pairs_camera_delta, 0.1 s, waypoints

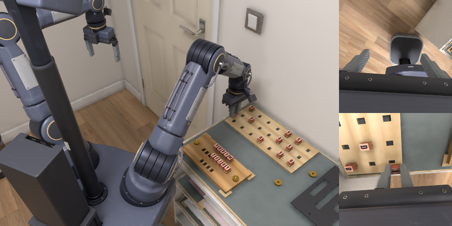R 276 1 1306, 6 73 69, -81 44 -39, 19. L -258 -227 1214, 5 73 68, 91 25 -33, 110. Base. Camera 984, -5 -73 -68

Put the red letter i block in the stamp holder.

R: position x=-30 y=+32 z=-54 rotation rx=-0.1 ry=-0.3 rz=+0.1 grip=-19 | L: position x=+1 y=+0 z=+0 rotation rx=+0.1 ry=+0.0 rz=+0.0 | base forward=+0 left=+0 turn_left=+0.0
